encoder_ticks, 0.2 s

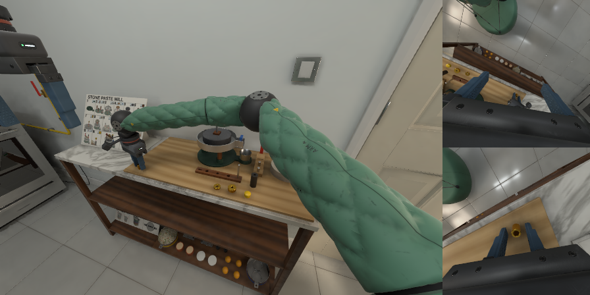R joints 102 -14 -100 74 -75 80 -65, 661 415 30, 0 0 -100, 50 87 0, 37. L joints 156 74 -107 135 136 -109 66, 376 347 354, 0 0 -100, 0 100 0, 110. Torso joints 442. Camera 149 13 445, 86 5 -51, 6 -100 1
3213,1894,905,2890,1197,2963,1308,37,3823,2887,825,3578,3595,804,2799,110,442

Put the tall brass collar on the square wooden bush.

3212,1897,906,2892,1196,2959,1308,0,3823,2886,825,3578,3595,804,2799,110,442
